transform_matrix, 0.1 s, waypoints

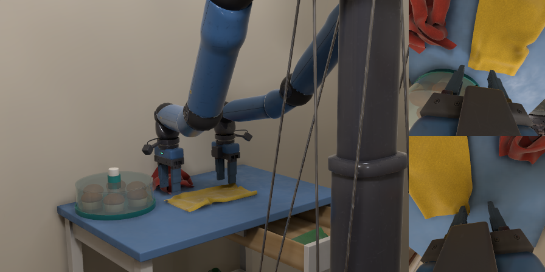R 605 -140 851, -1 -1 -100, 100 5 -1, 50. L 579 96 874, 0 0 -100, -100 -5 0, 56. Base. Camera -984 1012 1401, 81 -55 -20, -56 -83 -3
right matrix: -0.051 0.999 -0.010 0.605 0.999 0.051 -0.007 -0.140 -0.006 -0.011 -1.000 0.851; gripper: 0.050
left matrix: 0.053 -0.999 -0.001 0.579 -0.999 -0.053 0.000 0.096 0.000 0.001 -1.000 0.874; gripper: 0.056
base: 0.000 0.000 0.000

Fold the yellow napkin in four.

right matrix: -0.053 0.999 -0.008 0.605 0.999 0.052 -0.011 -0.140 -0.011 -0.009 -1.000 0.851
left matrix: 0.053 -0.999 -0.001 0.578 -0.999 -0.053 0.000 0.096 0.000 0.001 -1.000 0.874
